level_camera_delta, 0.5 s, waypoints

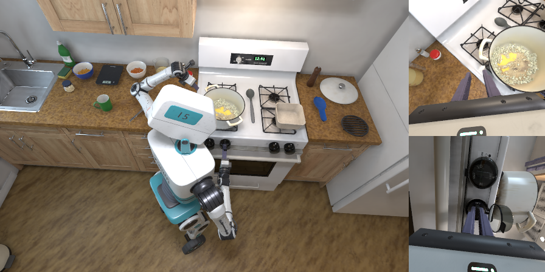R 163 1358 824, 6 0 100, 0 -100 0, 11. L -40 1085 1104, 34 87 37, 74 0 -68, 36. Base. Camera 2216, 2 83 56, 100 -2 0

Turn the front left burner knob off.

R500498500502500532489 L500500500 B500500500
